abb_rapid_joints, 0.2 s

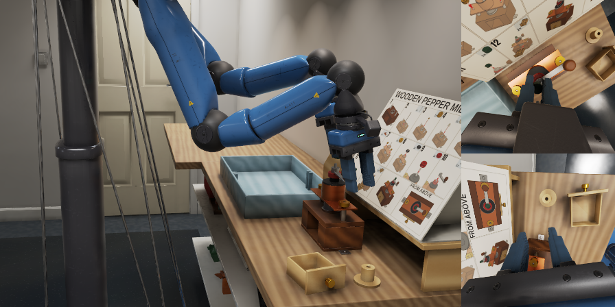R joints 31 18 103 4 -110 -133, 501 -454 207, 21 -5 -98, -95 -24 -19, 34. L joints -46 43 64 0 -90 2, 533 -256 229, 20 -20 -96, -70 -72 0, 17. Torso joints 838. Base. Camera 43 -1396 505, 18 96 -23, 98 -18 2
T_ROB_R: MoveAbsJ [31.2,17.9,103.4,4.0,-109.5,-133.2], vmax, fine, tool0;
T_ROB_R: g_MoveTo 34.2;
T_ROB_L: MoveAbsJ [-46.4,43.2,63.8,-0.5,-90.3,2.1], vmax, fine, tool0;
T_ROB_L: g_MoveTo 16.8;
Set_torso [837.7];
Set_base [0.0,0.0,0.0];

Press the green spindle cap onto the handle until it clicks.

T_ROB_R: MoveAbsJ [31.1,17.9,103.5,3.9,-109.6,-133.2], vmax, fine, tool0;
T_ROB_L: MoveAbsJ [-46.4,42.9,64.1,0.1,-89.7,1.5], vmax, fine, tool0;
T_ROB_L: g_MoveTo 0.3;
Set_base [0.1,0.2,0.0];
